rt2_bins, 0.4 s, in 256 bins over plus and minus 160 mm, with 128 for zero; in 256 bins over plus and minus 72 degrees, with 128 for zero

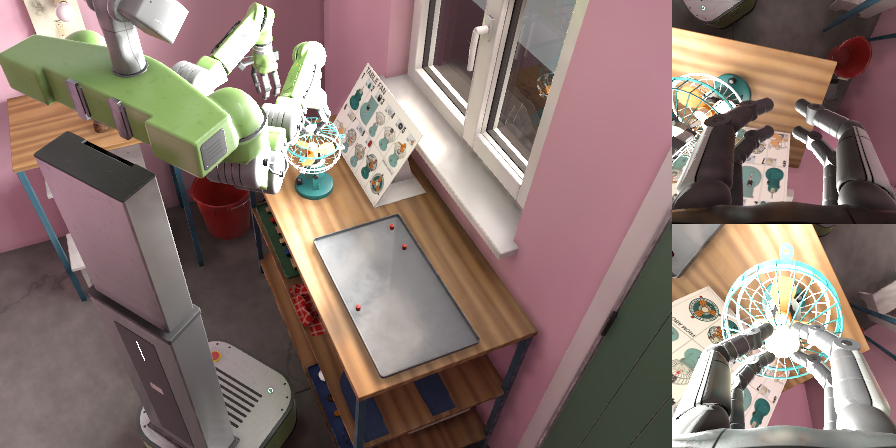R 636 2 256, 0 0 -100, -33 94 0, 18, tips 19 -19 145, 18 15 146, -18 16 146, -18 -19 146. L 666 195 299, 0 0 -100, 45 89 0, 23, tips 18 19 146, 18 -20 147, -18 -20 146, -18 19 146. Base. Camera -628 -888 1486, 57 36 -74, 53 -85 0

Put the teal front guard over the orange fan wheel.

0 129 129 104 128 127 127 248 128 128 128 128 128 128 128 128 128 128 128 128 128 128 128 128 128 128 209 128 128 128 128 128 128 128 128 128 128 128 128 128 128 128
